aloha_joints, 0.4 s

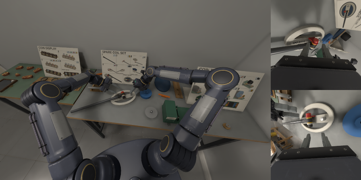R joints 38 39 57 100 -26 52 24, 478 -106 115, 7 54 -84, 4 -84 -54, 38. L joints 3 54 10 68 21 68 17, 561 22 85, -17 -73 -66, 42 -66 62, 42. Torso joints 489. Base. Camera 49 -18 649, 63 -15 -76, -23 -97 0
[0.044, 0.947, 0.183, 1.185, 0.374, 1.194, 0.305, 0.38, 0.658, 0.676, 0.992, 1.752, -0.446, 0.903, 0.414, 0.35, 0.489, 0.000, 0.000, 0.000]

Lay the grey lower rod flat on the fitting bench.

[-0.075, 0.789, 0.022, 1.339, 0.425, 1.097, 0.840, 0.38, 0.718, 0.487, 1.023, 1.655, -0.437, 1.199, 0.368, 0.35, 0.488, 0.000, 0.000, 0.000]
